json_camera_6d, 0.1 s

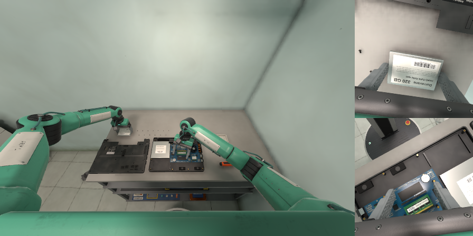R 20 226 737, -19 91 38, -94 -28 20, 76. L -408 103 916, 0 70 72, -100 0 0, 99. Base. Head 0 46. Camera 758, 0 -69 -72
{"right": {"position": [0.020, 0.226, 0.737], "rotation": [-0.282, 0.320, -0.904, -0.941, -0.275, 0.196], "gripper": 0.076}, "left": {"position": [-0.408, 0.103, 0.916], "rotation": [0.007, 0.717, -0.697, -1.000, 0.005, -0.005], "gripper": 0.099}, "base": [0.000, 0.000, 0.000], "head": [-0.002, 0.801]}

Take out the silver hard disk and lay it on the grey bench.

{"right": {"position": [0.027, 0.213, 0.751], "rotation": [-0.070, 0.335, -0.940, -0.997, -0.067, 0.050], "gripper": 0.076}, "left": {"position": [-0.410, 0.107, 0.923], "rotation": [0.006, 0.721, -0.693, -1.000, 0.003, -0.007], "gripper": 0.089}, "base": [0.000, 0.000, 0.000], "head": [-0.001, 0.801]}
